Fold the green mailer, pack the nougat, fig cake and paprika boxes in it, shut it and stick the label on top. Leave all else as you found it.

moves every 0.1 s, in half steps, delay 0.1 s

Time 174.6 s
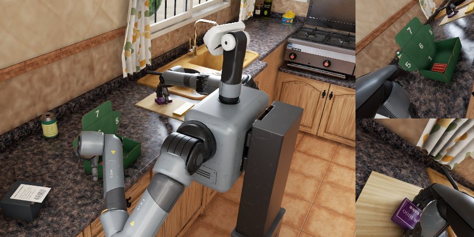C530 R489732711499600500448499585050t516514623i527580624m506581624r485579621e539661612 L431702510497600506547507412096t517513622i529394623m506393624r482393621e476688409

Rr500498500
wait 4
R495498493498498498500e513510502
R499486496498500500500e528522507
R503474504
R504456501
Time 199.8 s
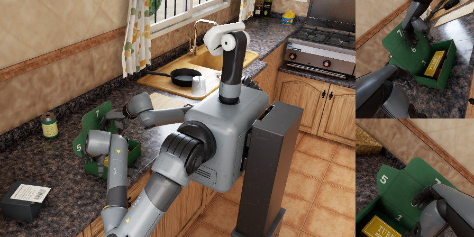C530 R441695568477597512416474547057t517510624i527584625m506583625r484584621e544685600 L436708521497600505542506410062t517489624i527412625m506410625r484411621e472691416

R499426504518500529500i500495500m500496500 L511512522t500497500m500501500
R497426507516500529500t500503500i500495500m500495500r500495500e503482516 L513512522500502500500t501486499i500506500m500503500
R484426513516500529500t500503500e495478517 L513514524500504500500t500501500i500502500m500501500
R466428523515500525500t500504500i500498500r500498500e484476511 L511514524
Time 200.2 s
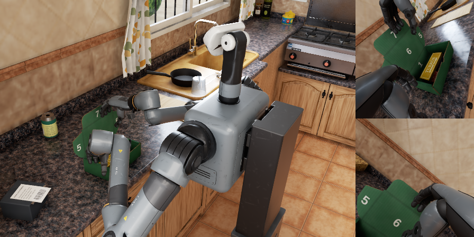C530 R439676570454585525426448542049t517513624i526578625m506578625r485578621e544682603 L439711527498600505540506408051t517483623i527417625m506414625r484414621e471693420

R444442534509500515500t499500500e471474506 L511514524500504500500
R432458538t500506499i500496499m500498499e464472501 L509512523i500499500
R452478526t500502500i500499500m500501500e476482501 L505508513500502500500
R484492509t500504500i500498500m500499500
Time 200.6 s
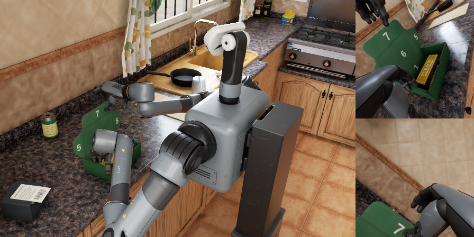C530 R428667577449581528429441539043t517516624i526575624m506576624r485577621e538677604 L440713531498600505538505408060t517491624i527415625m506414625r484414621e470694423

Rt500499500i500502500m500501500
R504498499500500502500
Rt500499500
hold
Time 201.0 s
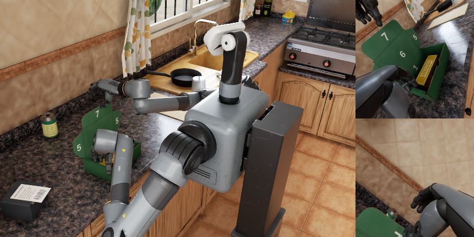C530 R427666577448581528430441539044t517517624i526577624m506577624r485577621e538677604 L441713531498600505538505408060t517492624i527415625m506414625r484414621e470694423

hold
hold
hold
R502500498
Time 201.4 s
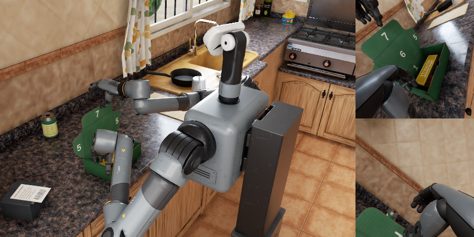C530 R427667577448581528429441539044t517517624i526577624m506577624r485577621e538677604 L441713531498600505538505408060t517492624i527415625m506414625r484414621e470694423

hold
hold
hold
R500514500t500506500i500495500m500495500r501494500 L500520500
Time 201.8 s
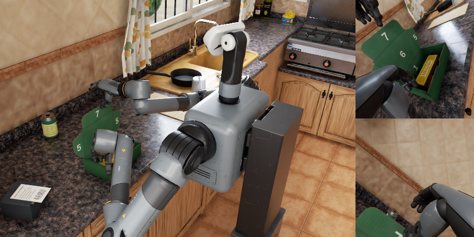C530 R427667577448581528429441539044t517517624i526577624m506577624r485577621e538677603 L440713531498600505538505408060t517492624i527415625m506414625r484414621e470694423

R500528500i499490500m500490500r501490500 L500540500
R498536500i499490500r500495500 L502540500
R498538502t500505500i500496500m500496500r500495500 L502526502
R498536502t500504500i500498500m500498500r500497500 L500512500
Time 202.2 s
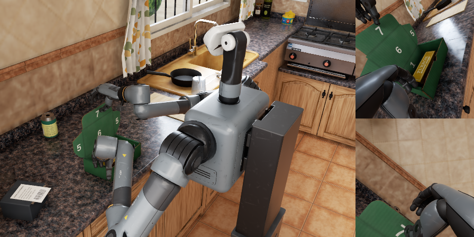C530 R427674577448581528430441539029t517523624i525567624m506568624r485570621e540680603 L441720532498600505538506408060t517492624i527415625m506414625r484414621e473696423

R498534502t500504500
R496522501t500506499i500496500m500498500
Rt500502500i500499500m500499500
Rt500506499i500497500m500498500
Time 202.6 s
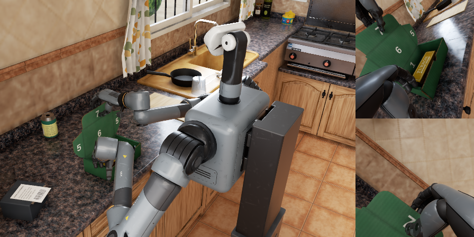C530 R427678577448581528430441539021t517528623i525565624m506566624r486567621e541681602 L441720531498600506538507408060t517492624i527415625m506415625r484414621e473696422

Rt500501500m500498500r500497500
Rt500504500i500496500m500496500r500495500
Rt500503500i500496500m500496500r500495500
Ri500496500m500496500r500495500
Rt500504500i500496500m500496500r500495500
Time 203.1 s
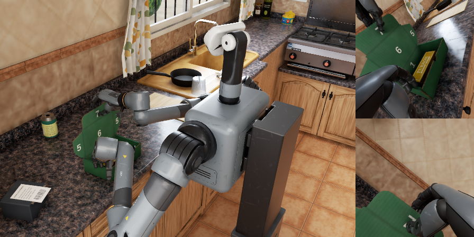C530 R427678577448581528430441539014t517532623i525561625m506562624r486562621e541681602 L441720531498600506538507408060t517492624i527415625m506415625r484414621e473696422

Ri500495500m500496500r500495500
Rt500503500i500495500m500495500r500495500
Rt500499500i500495500m500495500r500499500
Ri500495500m500495500
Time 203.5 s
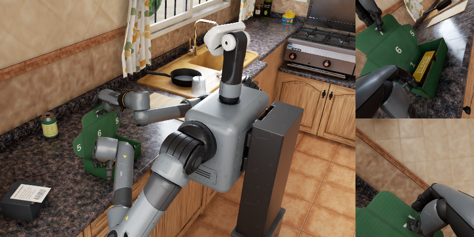C530 R427678577448581528430441539006t517534624i524556625m506557624r487557622e541681602 L441720531498600506538507408060t517492624i527415625m506415625r484414621e473696422

Ri500500499m500495500
Rt500507498i500496498m500499499r500498499
Rt502519494i499491496m500497498r500497499
Rt503529488i499485494m500494496r500496498
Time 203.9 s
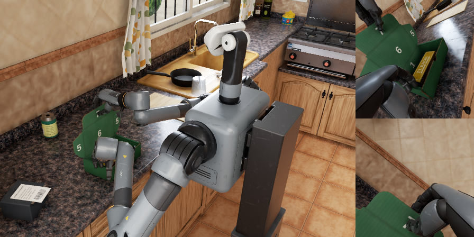C530 R427678577448581528429441539003t517535623i524554624m506554624r487557621e541681602 L441720531498600506538507408060t517492624i527415625m506415625r484414621e473696422

Rt504530486i499484493m500492495r500496498
Ri499484493r500496498
R498500500500500500500t504528487m500492496
Li500501500
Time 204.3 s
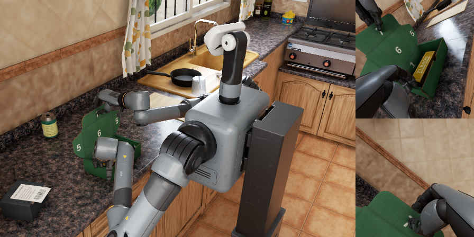C530 R427679577449581528429441539000t517537622i524553624m506553623r487556620e541681602 L441720531498600506538507408060t517492624i527415625m506415625r484414621e473696422

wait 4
R498500502 Li500501501
hold
hold
hold
R505502497509502515500e513504504
R515504493516502527500
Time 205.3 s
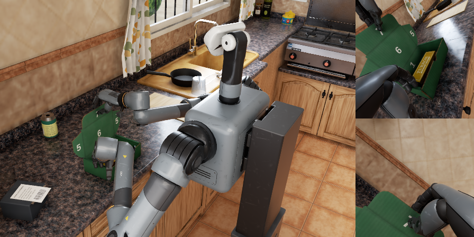C530 R427678577448580529430441539000t516537623i524552624m506553624r487556620e542682602 L441720531498600506538507408060t517492624i527415625m506415625r484414621e473696422

R520506490519500533500
R520508490519500533500
R518510490519500533500 Li500502499
R516512491519500535500
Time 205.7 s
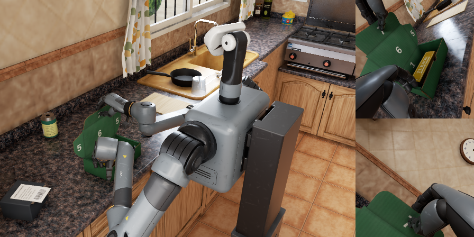C530 R431679575431562538446422531000t516537623i524553624m506553624r487556620e550686602 L441720531498600506538507408061t517492624i527415625m506415625r484414621e473696422

R515516491519500535500
R515520491519500535500e514508497
R515524493521500533500e506504499
R509530494518500531500e499506494
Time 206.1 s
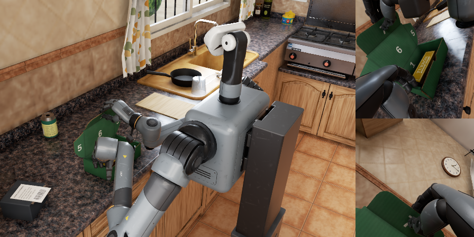C530 R435681573418534546470406517000t516538622i524553624m506553624r487556620e553688601 L441720531497600506538507408061t517492624i527414624m506415624r484414621e473696422

R498542500515500525500
R487552507512500518500t504520492i499488495m500493497r500497499 Li500503501
R484552509t501506498i500496498m500497499r500499500
R485546507497500496500t500498500i500501500m500501500r500502501
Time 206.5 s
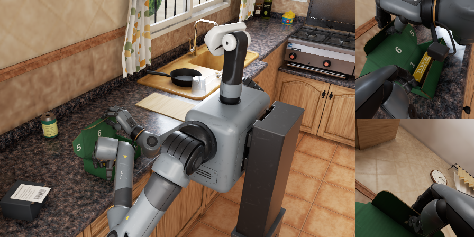C530 R434688573414518548484402509000t517539622i524553624m506554624r487555620e551690599 L441720531497600506538506408061t517492624i527414625m506415625r484414621e473696422

R493540504494500489500t500498500r500503501
R496536503491500485500t500497500i500501500m500502500r500504500
R495530503488500480500t500497500i500501499m500501499r500504500
R491526506484500473500t500495500i500504499m500504499r499506500
